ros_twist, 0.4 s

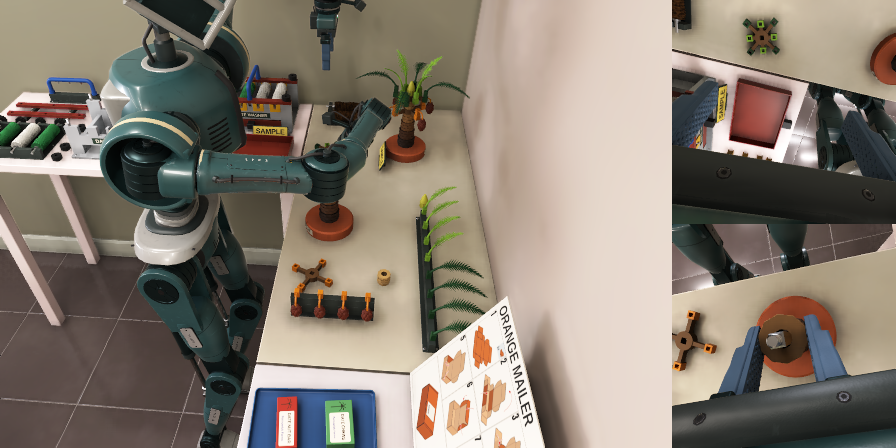R 339 105 1025, -52 -1 -86, -2 100 0, 36. L 315 400 1211, 0 0 -100, 0 -100 0, 110. Base. Camera 429 -978 1823, -5 75 -66, 100 7 0

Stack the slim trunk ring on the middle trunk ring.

right_twist: {linear: {x: 0.000, y: -0.001, z: -0.071}, angular: {x: 0.00, y: 0.00, z: 0.00}}
right_gripper: {position: 0.030}
left_twist: {linear: {x: 0.000, y: 0.000, z: 0.000}, angular: {x: 0.00, y: 0.00, z: 0.00}}
left_gripper: {position: 0.110}
cmd_vel: {linear: {x: 0.000, y: 0.000}, angular: {z: 0.000}}
